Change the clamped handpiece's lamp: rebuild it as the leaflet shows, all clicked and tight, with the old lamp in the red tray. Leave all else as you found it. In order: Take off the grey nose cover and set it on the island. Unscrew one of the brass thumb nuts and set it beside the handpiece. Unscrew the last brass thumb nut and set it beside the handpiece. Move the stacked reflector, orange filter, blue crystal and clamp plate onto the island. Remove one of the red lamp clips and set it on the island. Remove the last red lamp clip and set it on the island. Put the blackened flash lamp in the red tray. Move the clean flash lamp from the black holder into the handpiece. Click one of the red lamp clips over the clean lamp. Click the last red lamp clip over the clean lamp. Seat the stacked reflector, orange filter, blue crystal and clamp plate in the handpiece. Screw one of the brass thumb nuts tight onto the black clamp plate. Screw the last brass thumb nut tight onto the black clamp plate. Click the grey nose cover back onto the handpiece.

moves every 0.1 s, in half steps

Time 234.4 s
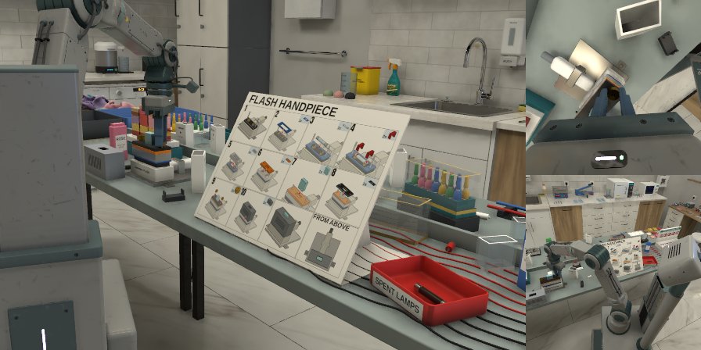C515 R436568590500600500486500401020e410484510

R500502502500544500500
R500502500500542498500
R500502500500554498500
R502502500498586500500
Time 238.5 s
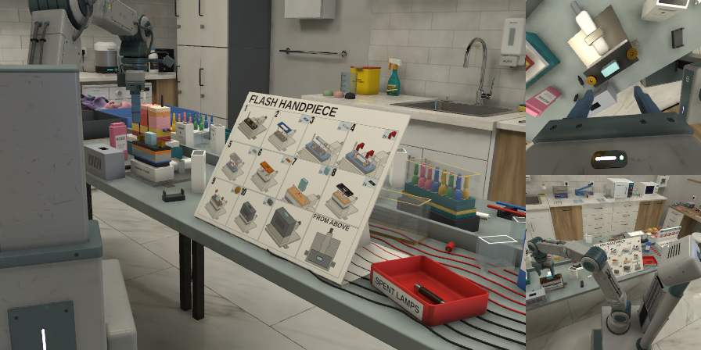C515 R419553598500600500522500402075e405485512

R437500528500386502500
R437500528500386500500
R437500526500384500500
R439504528502384502500
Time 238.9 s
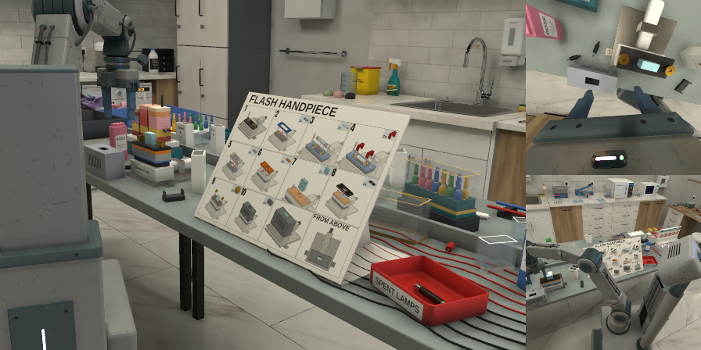C515 R404553604500600499590499457075e404487517

R443510526500386502500
R451520523500386500500
R460532517500384500500
R474544511502394502500
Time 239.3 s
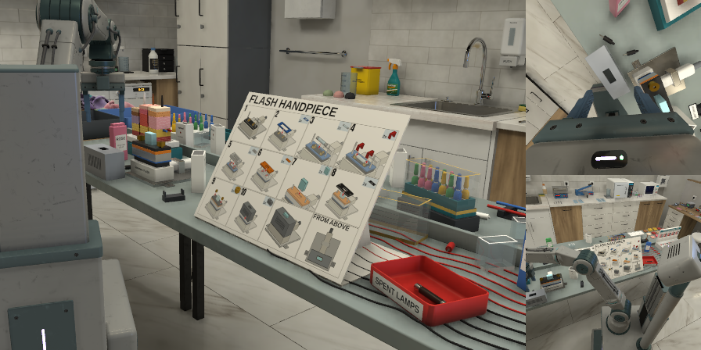C515 R394557609501600499593500536075e404490522

R486556506500426502500
R494562502500460500500
R498556500500484500500
R500540498
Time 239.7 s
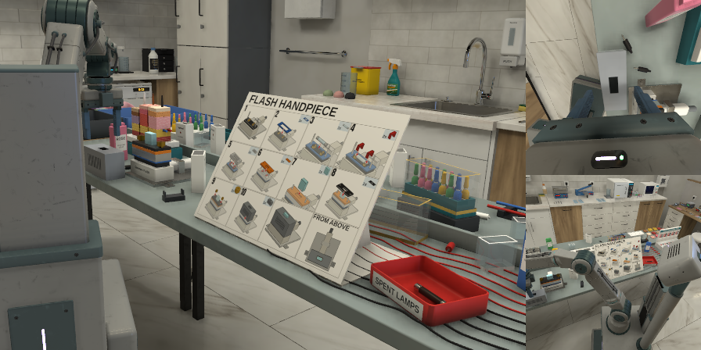C515 R392568610500600500574500567075e405492524

R502522500
hold
R500500500
hold
hold
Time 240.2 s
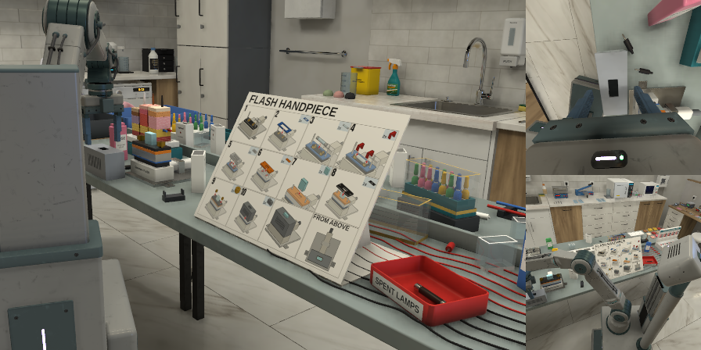C515 R392571610500600500574500567075e405492525

R500516500
R500540502
R500556502500502500500
R500558500
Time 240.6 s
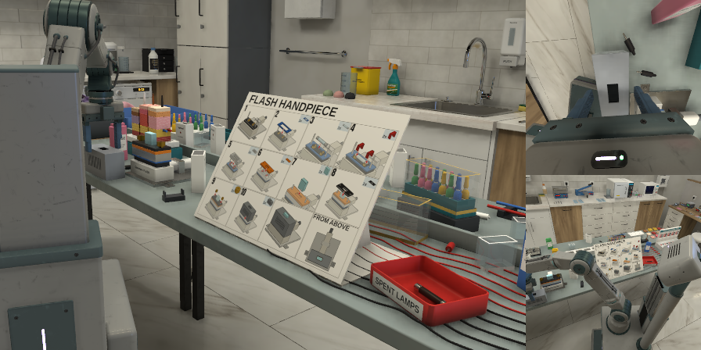C515 R392578610500600500575500566075e405494527

R500550498
R500540500
R500524502
hold
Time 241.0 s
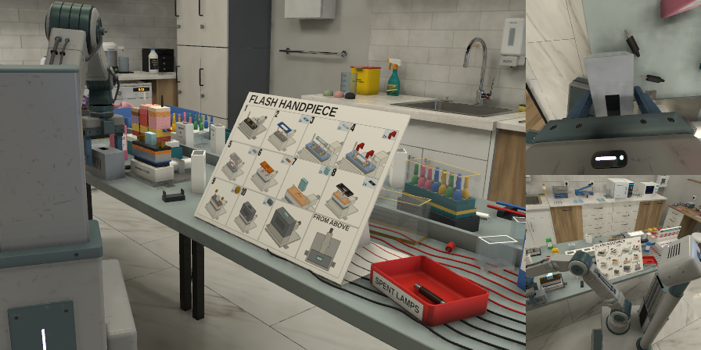C515 R392586610500600500575500566075e404495529

hold
R500500500500502500469
hold
hold
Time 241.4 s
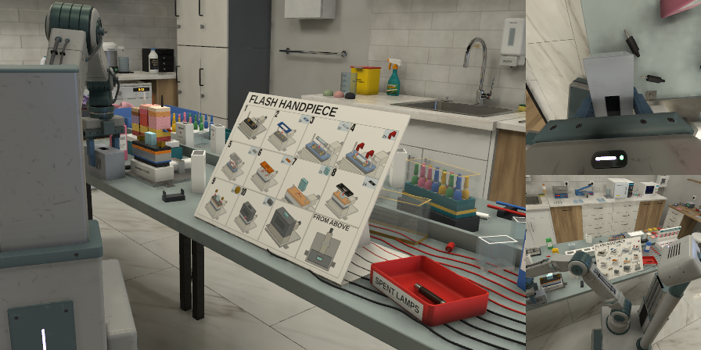C515 R392586610500600500576500565056e404495529

hold
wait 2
R500474500
R500446500
R500412500
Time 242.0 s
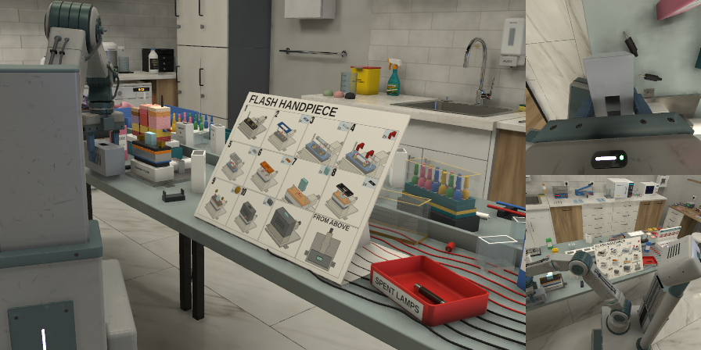C515 R392581610500600500576500565056e404494528

R500394498
R500380500
R506376498
R528388493
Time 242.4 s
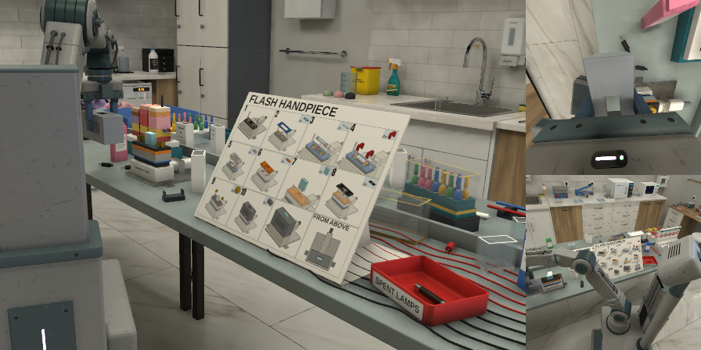C515 R392558610500600500576500565056e404491523

R558406484
R591444475
R609478471
R615502469500500500500
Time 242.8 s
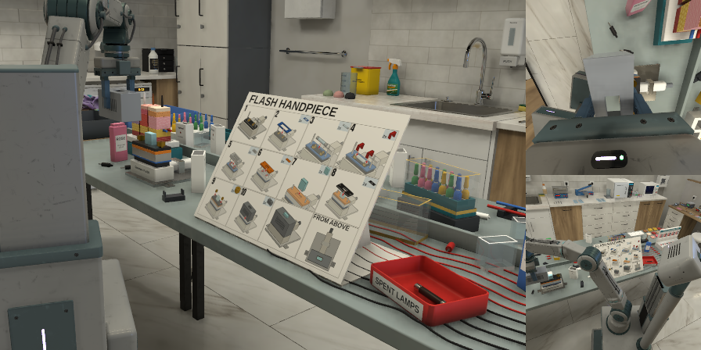C515 R405546606500600500576500565056e410488518

R605510471
R581526478
R556542486
R530548493
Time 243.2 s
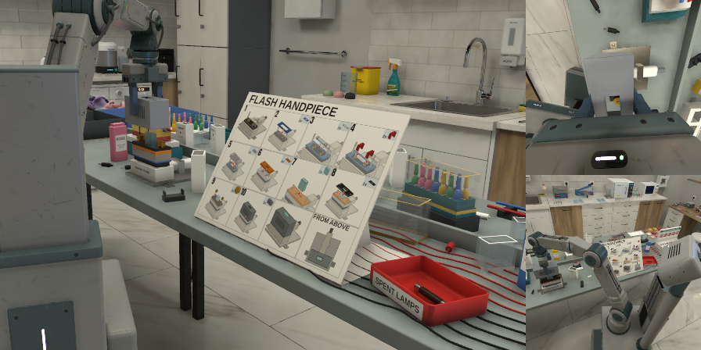C515 R426550601500600500576500565056e415486514

R512540496
R504522498
hold
hold
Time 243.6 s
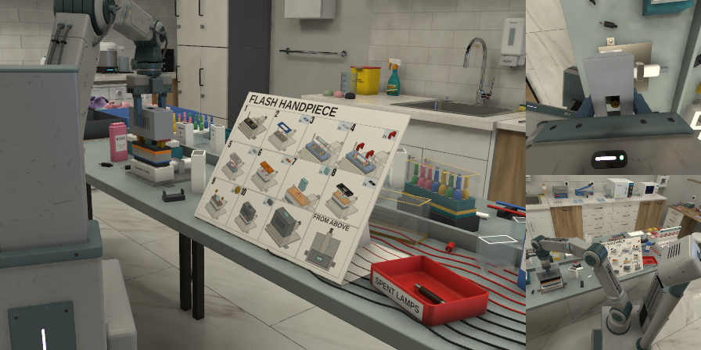C515 R428556601500600500576500565056e415486514

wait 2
R498502502
R498506502
R498510502
R500510500
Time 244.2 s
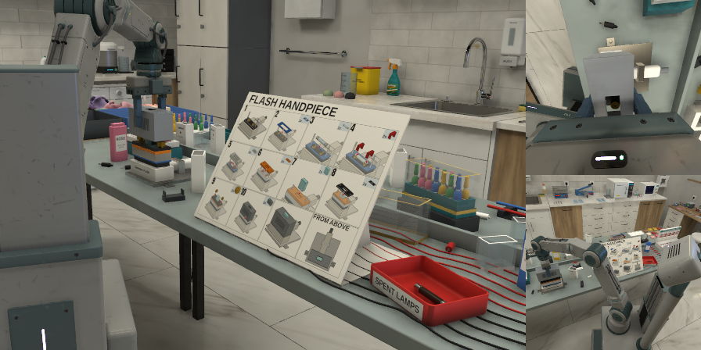C515 R427557601500600500576500565056e415486514

R500510498
R500512498
R500512500
R500512500
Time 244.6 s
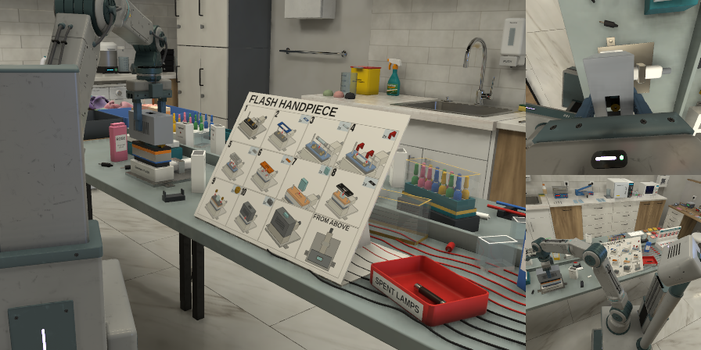C515 R427559601500600500576500565056e415486514

R500512500e508502500
R500510500
R502510500
R500512500
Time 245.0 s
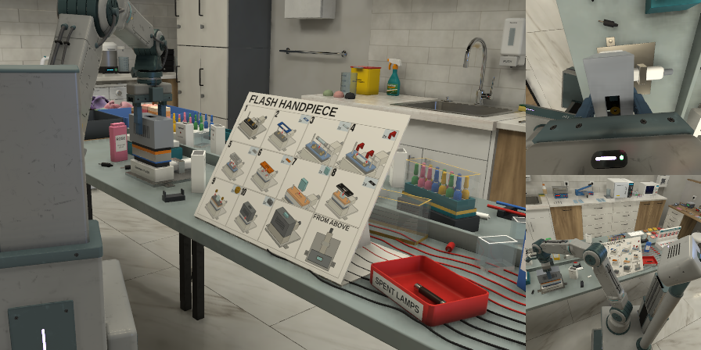C515 R427562601500600500576500565056e417487515

R500512500
R500512500
R500512500
R500512500
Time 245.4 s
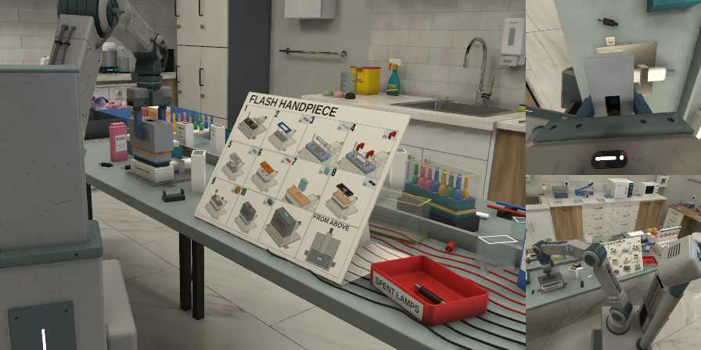C515 R427564601500600500576500565056e417487515

R500512500
R500512500
R500512500
R500510500
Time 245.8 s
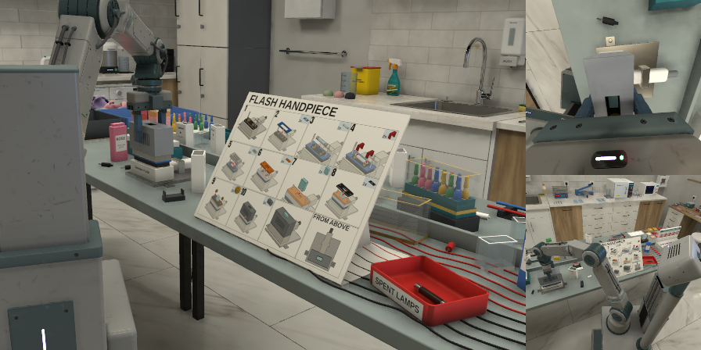C515 R427567601500600500576500565056e417487516

R500510500
R500512500
R500512500
R500512500
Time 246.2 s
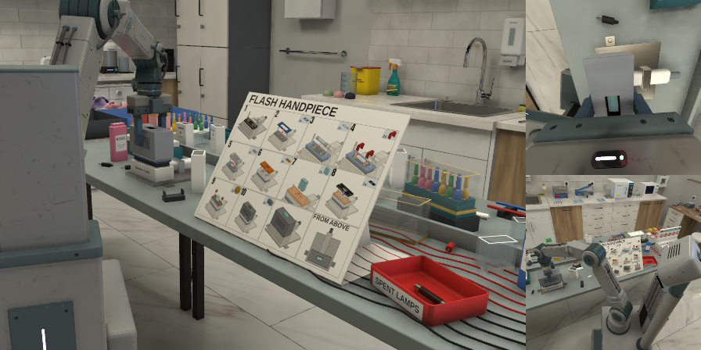C515 R427569601500600500576500565056e417488516

R500512498
R500512498
R500510500
R500510500
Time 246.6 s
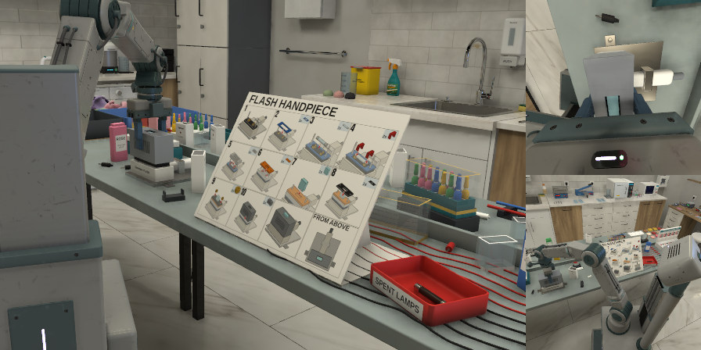C515 R427572601500600500576500565056e417488517

R500512500
R500512500
R500512500
R500512500
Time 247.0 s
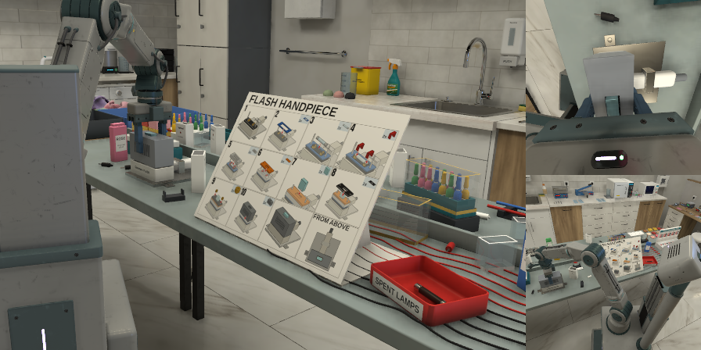C515 R427574601500600500576500565056e417488517

R500512500
R500500500
hold
hold
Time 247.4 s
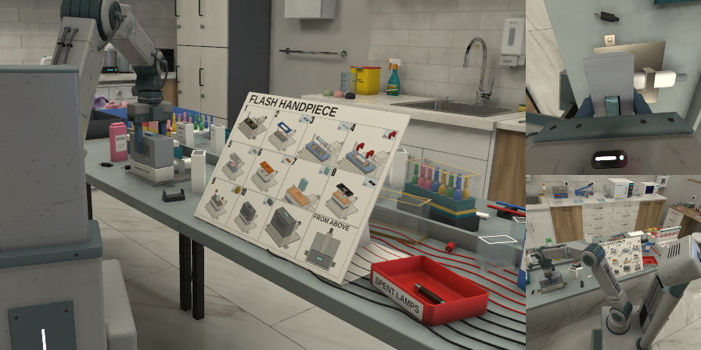C515 R427574601500600500576500565056e417488517

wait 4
R500504500
R500508500
R500514500
R500518500
R500524500
R500528500
R500532500
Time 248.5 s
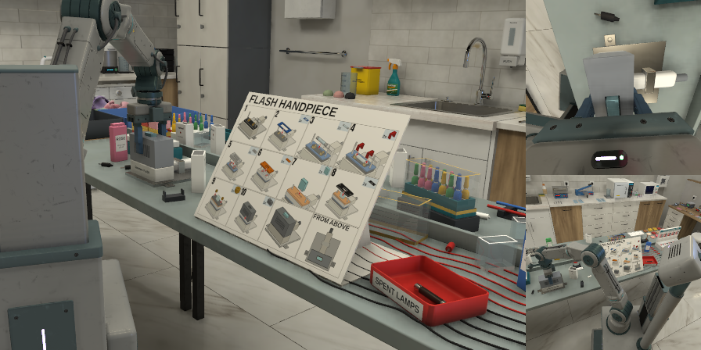C515 R427575601500600500576500565056e417488518

R500536500
R500502502
hold
hold
